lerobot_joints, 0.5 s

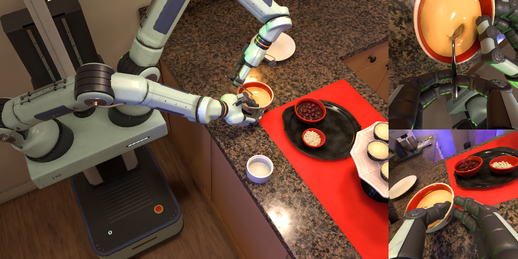R joints -58 71 9 83 111 14 -33, 300 572 974, -4 83 -55, 92 -19 -35, 0, tips 0 -14 176, 15 9 178, -15 9 177. L joints 103 10 33 108 -30 89 42, 169 559 1007, -4 -53 -85, 74 -59 33, 1, tips 0 14 159, 15 -9 161, -15 -11 160. Torso joints 530. Camera 978 26 2047, -54 23 -81, 45 89 -4
{"right_j1.pos": -58.4, "right_j2.pos": 71.0, "right_j3.pos": 9.4, "right_j4.pos": 83.2, "right_j5.pos": 110.9, "right_j6.pos": 13.8, "right_j7.pos": -33.3, "right_grip.pos": 0, "right_thumb_x.pos": 0.0, "right_thumb_y.pos": -13.6, "right_thumb_z.pos": 176.3, "right_index_x.pos": 15.2, "right_index_y.pos": 8.8, "right_index_z.pos": 177.6, "right_middle_x.pos": -15.2, "right_middle_y.pos": 8.6, "right_middle_z.pos": 177.5, "left_j1.pos": 103.2, "left_j2.pos": 10.2, "left_j3.pos": 33.0, "left_j4.pos": 108.4, "left_j5.pos": -29.8, "left_j6.pos": 89.1, "left_j7.pos": 42.4, "left_grip.pos": 1, "left_thumb_x.pos": 0.0, "left_thumb_y.pos": 14.2, "left_thumb_z.pos": 159.2, "left_index_x.pos": 15.2, "left_index_y.pos": -8.6, "left_index_z.pos": 161.0, "left_middle_x.pos": -15.2, "left_middle_y.pos": -10.8, "left_middle_z.pos": 159.5, "t1.pos": 530.1}

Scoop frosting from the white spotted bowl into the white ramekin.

{"right_j1.pos": -58.3, "right_j2.pos": 71.0, "right_j3.pos": 9.4, "right_j4.pos": 83.3, "right_j5.pos": 110.8, "right_j6.pos": 13.9, "right_j7.pos": -33.4, "right_grip.pos": 0, "right_thumb_x.pos": 0.0, "right_thumb_y.pos": -6.2, "right_thumb_z.pos": 173.5, "right_index_x.pos": 15.2, "right_index_y.pos": 3.6, "right_index_z.pos": 175.6, "right_middle_x.pos": -15.2, "right_middle_y.pos": 3.5, "right_middle_z.pos": 175.6, "left_j1.pos": 106.9, "left_j2.pos": -6.1, "left_j3.pos": 30.1, "left_j4.pos": 120.2, "left_j5.pos": -14.6, "left_j6.pos": 73.7, "left_j7.pos": 35.4, "left_grip.pos": 0, "left_thumb_x.pos": 0.0, "left_thumb_y.pos": 11.9, "left_thumb_z.pos": 157.0, "left_index_x.pos": 15.2, "left_index_y.pos": -7.7, "left_index_z.pos": 160.9, "left_middle_x.pos": -15.2, "left_middle_y.pos": -8.1, "left_middle_z.pos": 158.1, "t1.pos": 530.1}
